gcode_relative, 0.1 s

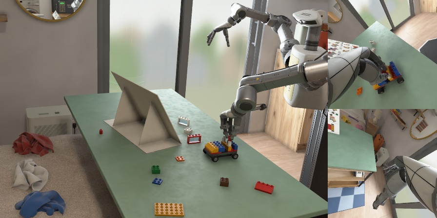R 495 -441 335, 0 0 -100, 100 0 0, 104, tips 9 -10 133, 25 112 135, 7 113 135, -11 113 131. L 415 463 106, -3 -2 -100, -50 87 0, 7, tips 17 -39 134, 26 -63 135, 7 -61 135, -11 -46 60. Base. Camera 523 1959 749, 12 -93 -34, -99 -14 6

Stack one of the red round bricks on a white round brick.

T2 G91 G1 X-0.3 Y-0.4 Z-0.9 A0.0 B0.0 C0.0 S0.0
